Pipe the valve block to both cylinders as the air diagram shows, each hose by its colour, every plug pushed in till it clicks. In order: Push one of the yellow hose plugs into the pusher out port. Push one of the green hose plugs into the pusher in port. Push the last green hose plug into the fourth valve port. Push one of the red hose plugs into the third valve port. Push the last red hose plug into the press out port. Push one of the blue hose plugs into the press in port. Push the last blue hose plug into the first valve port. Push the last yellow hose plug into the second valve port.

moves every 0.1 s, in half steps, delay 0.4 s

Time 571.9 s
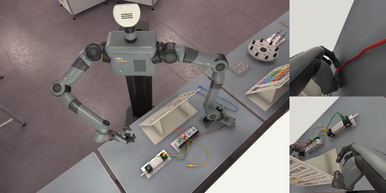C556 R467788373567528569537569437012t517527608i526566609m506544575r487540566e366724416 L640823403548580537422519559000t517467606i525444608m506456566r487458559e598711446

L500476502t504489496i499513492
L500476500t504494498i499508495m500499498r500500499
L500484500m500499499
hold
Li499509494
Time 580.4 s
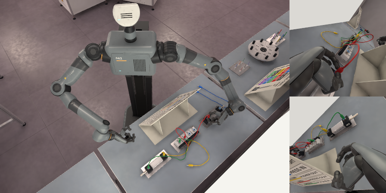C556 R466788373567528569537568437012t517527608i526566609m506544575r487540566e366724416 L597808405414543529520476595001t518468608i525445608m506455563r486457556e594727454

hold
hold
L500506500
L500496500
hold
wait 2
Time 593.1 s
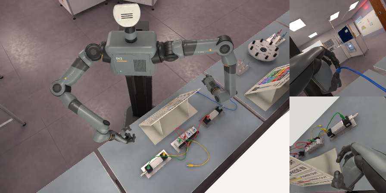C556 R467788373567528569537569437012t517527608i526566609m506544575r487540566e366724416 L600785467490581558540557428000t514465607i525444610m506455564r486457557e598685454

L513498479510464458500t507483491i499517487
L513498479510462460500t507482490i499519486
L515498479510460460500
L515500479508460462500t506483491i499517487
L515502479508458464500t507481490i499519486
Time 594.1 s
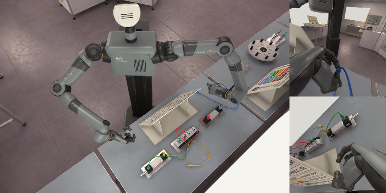C556 R467788373567528569537569437012t517527608i526566609m506544575r487540566e366724416 L608783455501568573599508491000t515465607i525444610m506455564r486457557e599687455

L519504483505450476500t506481490
L519504483505450478500
L519506483505448482500
L521506483503446484500
L521508483503446486500
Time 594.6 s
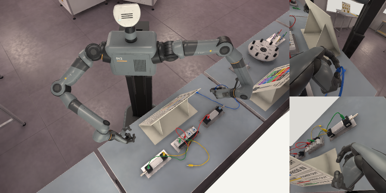C556 R467788373567528569537569437012t517527608i526566609m506544575r487540566e366724416 L612784450484565575592481535000t516465607i525444610m506455564r486457557e599688456

L523508483503446488500t505481489i499519486
L521508485500446490500
L521508485498446492500
L521508485496446496500
L521510487496444498500
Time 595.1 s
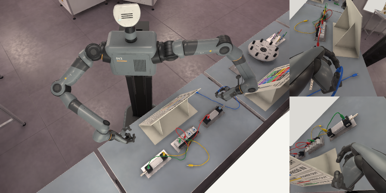C556 R467788373567528569537569437012t517527608i526566609m506544575r487540566e366724416 L617786444459565563559467573000t516465608i525444610m506455564r486457557e599688458

L521512487496444500500
L521514487494444502500
L521516485490444506500
L521518483488446507500
L523522481488450507500
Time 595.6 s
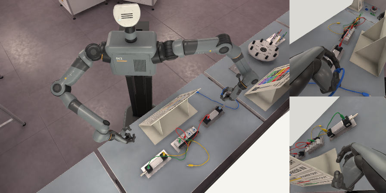C556 R467788373567528569537569437012t517527608i526566609m506544575r487540566e366724416 L623788439435568534513466593000t514464607i525444610m506455564r486457557e599688461

L523524481488454507500
L523528477490466507500
L521532475492478506500
L517532479496488502500
L509526486
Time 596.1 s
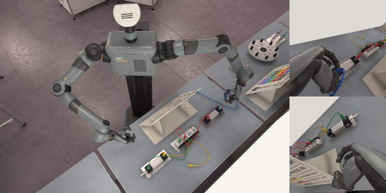C556 R467788373567528569537569437012t517527608i526566609m506544575r487540566e366724416 L629792433424565492468473591000t513464607i525444610m506455564r486457557e599692465

L502514492t507483492i499517488
Lt506488494i499514491m500500499r500500499
Lt505492497i499510494
hold
hold
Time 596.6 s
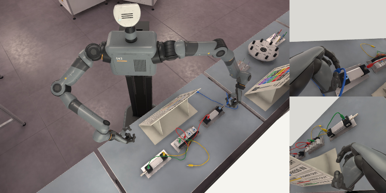C556 R467788373567528569537569437012t517527608i526566609m506544575r487540566e366724416 L633800427424561478456476587000t513464607i525444610m506455564r486457557e599704470

hold
L490502498502500504500
L478502495504500510500
L468500490505500514500
L465500488505500516500
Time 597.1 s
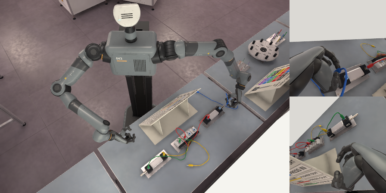C556 R467788373567528569537569437012t517527608i526566609m506544575r487540566e366724416 L633800427424562478456476587000t514464607i525444610m506455563r486457556e599705470

L466500490505500514500
L472502493503500512500
L480500495504500510500
L486500495
L492500498502500502500
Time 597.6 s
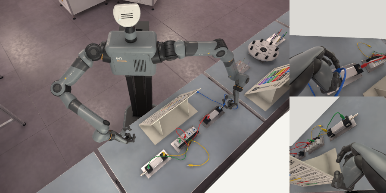C556 R467788373567528569537569437012t517527608i526566609m506544575r487540566e366724416 L626800425418554481459468585000t514464607i525444610m506455563r486457556e599703469

L496500500500500502500
hold
hold
L502508500
L500516500
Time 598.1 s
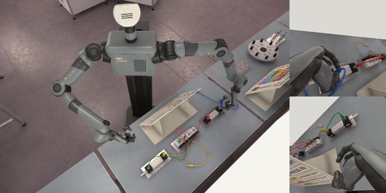C556 R467788373567528569537569437012t517527608i526566609m506544575r487540566e366724416 L622800424415549482461464585000t514464607i525444610m506455563r486457556e599702468

L500518500
L500516500502500500500
L500510502
hold
Lt504489495i499512492m500500501
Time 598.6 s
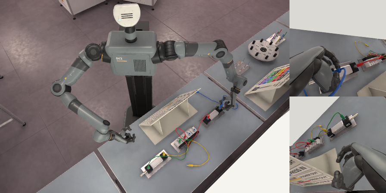C556 R467788373567528569537569437012t517527608i526566609m506544575r487540566e366724416 L622802424415549482461464585000t514464607i525444610m506455563r486457556e599705468

L500502500t505487494i499514491
L500504500t505484492i499516488
L500510500t505483491i498518487
L500518500t506481490i499519486
L500522500498500500500
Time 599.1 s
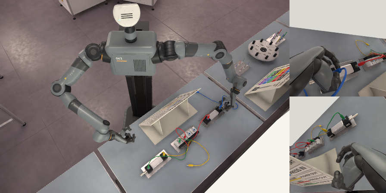C556 R467788373567528569537569437012t517527608i526566609m506544575r487540566e366724416 L622804424415549482461463585000t514465607i525444610m506455563r486457556e599707468

L500524502
L500520502
hold
hold
L500506500
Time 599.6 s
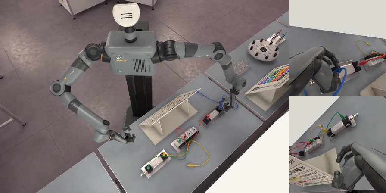C556 R466788373567528569537568437012t517527608i526566609m506544575r487540566e366724416 L622806424415549481461464585000t514464607i525445610m506455564r486457556e598710469

L500498500
L500496500
hold
Lt506483491i499517487
Lt505487493i499514490m500500499
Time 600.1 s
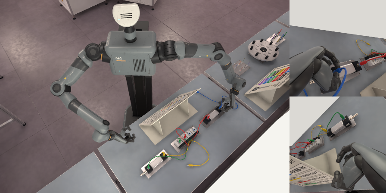C556 R467788373567528569537568437012t517527608i526566609m506544575r487540566e366724416 L622806424415549482461464585000t514465607i525445610m506455564r486457556e598711469

Lt504491496i499511493
Lt502497499i500504498m500500499
Lt500501500i500499500m500500501
Lt500501500m500500501
L498500500t500502500i500498500
Lt500503500i500498500
Lt501506501i501493499m500500502r500501502
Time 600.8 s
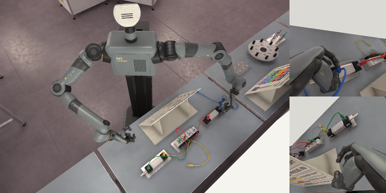C556 R467788373567528569537569437012t517527608i526566609m506544575r487540566e366724416 L622806424415549482461464585000t513465607i525444610m506455563r486457556e598710469

Lt503511500i501491499m500501505r500501505
Lt503507500m500502507r500501505
Lt502502500i500497499m500501507r500501505
Lt501498500m500500506r500501505
Lt501499500r500501505
hold
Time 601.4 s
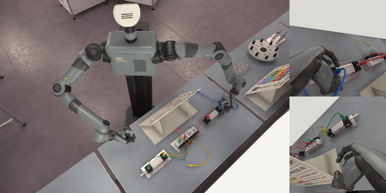C556 R467788373567528569537569437012t517527608i526566609m506544575r487540566e366724416 L622806424415549482461464585012t515474608i526435610m506456567r487458559e598710469

Lt501500500m500500501
Lr500500501
L500502500
hold
hold
L518490509500502498500t500502500i500498500
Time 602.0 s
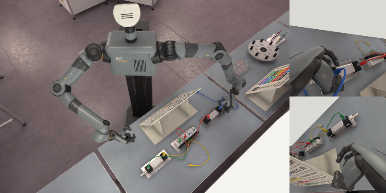C556 R467788373567528569537569437012t517527608i526566609m506544575r487540566e366724416 L622806424415549482461464585012t517474607i526434609m506456574r487460566e598710469

L535478518502508496500
L543468528503518488500
L538464538505530480500
L528464541505540476500
L512468541503548476500
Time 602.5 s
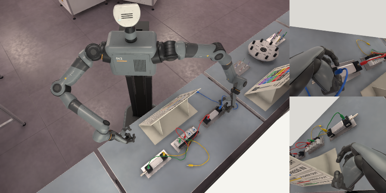C556 R467788373567528569537569437012t517527608i526566609m506544575r487540566e366724416 L624805426415550483462464585013t517475607i526433609m506456575r487460567e598711469

L500474538501552478500
L494478536501554484500
L488482535498556490500
L484486531494556492500
L479490529492556496500
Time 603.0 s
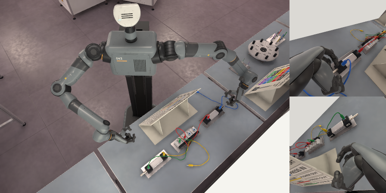C556 R467788373567528569537569437012t517527608i526566609m506544575r487540566e366724416 L632796438427567516490467594015t517475607i526432609m506456575r487460567e599704467

L477492529490554500500
L477494529488554503500
L475494529488554507500
L475496525485552511500
L475498525483552513500
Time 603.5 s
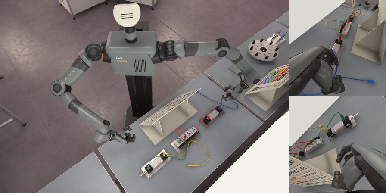C556 R467788373567528569537569437012t517527608i526566609m506544575r487540566e366724416 L629793447447573543532470590015t517475607i526432609m506456575r487460567e600698464

L473502523481550515500
L473502523479548515500
L473502523477548517500
L473502523477548519500
L473504521477548521500
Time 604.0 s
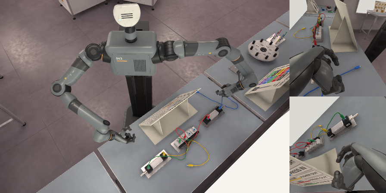C556 R467788373567528569537569437012t517527608i526566609m506544575r487540566e366724416 L623793455466577554574487566015t517475607i526432609m506456575r487460567e600696462

L475506521477546523500
L475506519477544523500
L475508519475544523500
L475508519473544525500
L473510519475542525500
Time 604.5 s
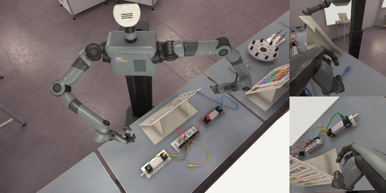C556 R467788373567528569537569437012t517527608i526566609m506544575r487540566e366724416 L616794460476584549596512527015t517475607i526432609m506456575r487460567e600694461

L473510517475542525500
L475512517473542525500
L475512515473540527500
L475512515473540527500
L475514513473540527500
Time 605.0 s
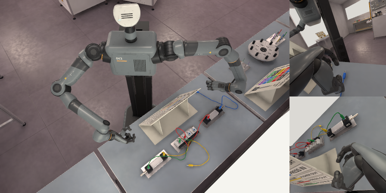C556 R467788373567528569537569437012t517527608i526566609m506544575r487540566e366724416 L609797465474589538592535481015t517475607i526432609m506456575r487460567e599694461

L475516513471540527500
L475518511471540527500
L475518511471540525500
L475520511471540525500
L476520509473540525500
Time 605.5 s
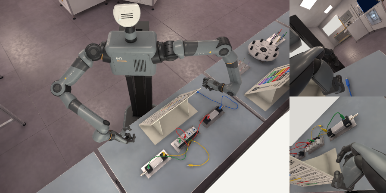C556 R467788373567528569537569437012t517527608i526566609m506544575r487540566e366724416 L601801469464590526566544439015t517475607i526432609m506456575r487460567e599693460

L476522507473538525500
L478522505475534523500
L480522505479528519500
L484520503481522513500
L486518499486516509500
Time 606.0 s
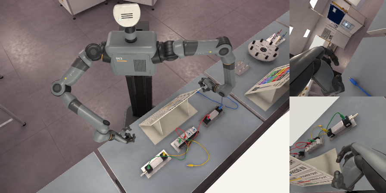C556 R467788373567528569537569437012t517527608i526566609m506544575r487540566e366724416 L594807471450585517523532408015t517475607i526432609m506456575r487460567e599692460

L490516498492512508500
hold
hold
L500500500
hold
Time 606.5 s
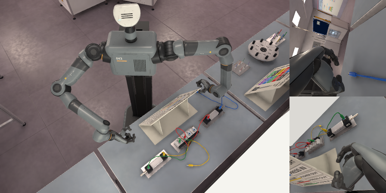C556 R467788373567528569537569437012t517527608i526566609m506544575r487540566e366724416 L589811472443580515502520402015t517475607i526432609m506456575r487460567e599693461

L500500500
hold
L500506500
L500520500
L500532500500502500500
L500540500
L500540502498502500500
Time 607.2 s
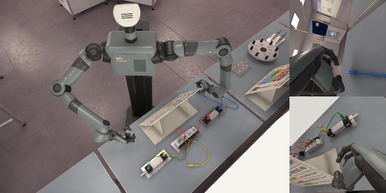C556 R467788373567528569537569437012t517527608i526566609m506544575r487540566e366724416 L589812471442580515501519402015t517475607i526432609m506456575r487460567e600695461

L500534502
L500524502500502498500
L500516500
L500510500
L498508500
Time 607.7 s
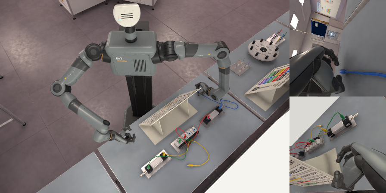C556 R467788373567528569537569437012t517527608i526566609m506544575r487540566e366724416 L589820471442580516499519402015t517475607i526432609m506456575r487460567e599703463

hold
Lt503502502
Lt503502503
Lt502497502i499505500
hold
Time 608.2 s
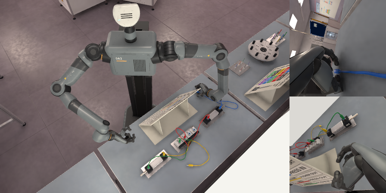C556 R466788373567528569537569437012t517527608i526566609m506544575r487540566e366724416 L589824471443581516499518402014t515474606i526432609m506456575r487460567e599707464

Lt502497501i500505500
Li500505500
hold
Lt502497501i500505500
Lt502497501i500505500
